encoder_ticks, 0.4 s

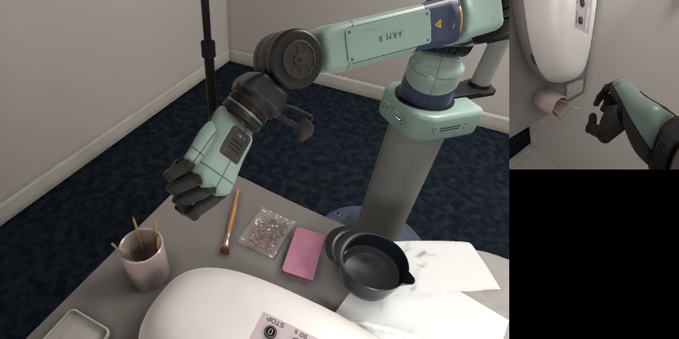R joints -55 65 -66 57 -99 -36 76, 762 364 211, 72 -32 -62, 27 95 -17, 7, tips 17 31 106, 18 63 108, 7 44 74, -10 40 66, -21 39 60. Camera 761 732 573, -22 -71 -67, -96 28 2
1417,2789,1298,2692,919,1636,2910,7,17,31,106,18,63,108,7,44,74,-10,40,66,-21,39,60

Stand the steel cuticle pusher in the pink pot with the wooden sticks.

1413,2786,1295,2696,915,1633,2913,19,17,20,108,16,74,108,7,44,73,-10,40,65,-21,39,59
